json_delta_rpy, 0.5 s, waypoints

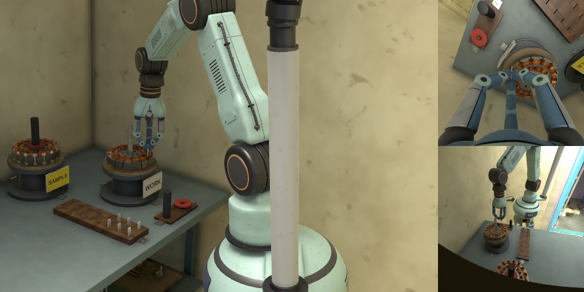R 297 -374 187, 0 1 -100, 94 -34 0, 1, tips 0 -6 147, 6 5 145, -10 6 147. Base. Camera 6 1157 806, 5 -93 -37, -99 -8 7

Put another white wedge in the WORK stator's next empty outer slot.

{"arm": {"position": {"x": 7.8, "y": -62.1, "z": -7.5}, "rotation": {"roll": -0.5, "pitch": 0.3, "yaw": 8.9}, "grip": 0.00, "thumb": {"thumb_x": 0.0, "thumb_y": 7.1, "thumb_z": -3.3}, "index": {"index_x": -6.0, "index_y": -8.9, "index_z": -5.1}, "middle": {"middle_x": 0.1, "middle_y": -0.2, "middle_z": 0.0}}}
